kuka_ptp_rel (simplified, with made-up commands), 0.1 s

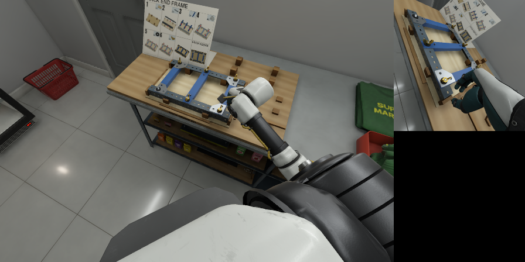R joints -4 33 116 16 -75 29, 423 -383 121, 0 0 -100, 96 -27 0, 21, tips 15 28 125, 24 64 125, 6 65 125, -10 41 66, -22 39 59. Torso joints 440. Base. Head -26 57. Camera 51 -40 709, 49 -23 -84, -44 -90 -1

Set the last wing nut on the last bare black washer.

PTP_REL {A1 0.15, A2 -0.18, A3 -0.08, A4 -0.10, A5 -0.11, A6 -0.15}
GRIP(20.9)
SET_base({forward -16.7, left -2.8, turn_left -2.34})
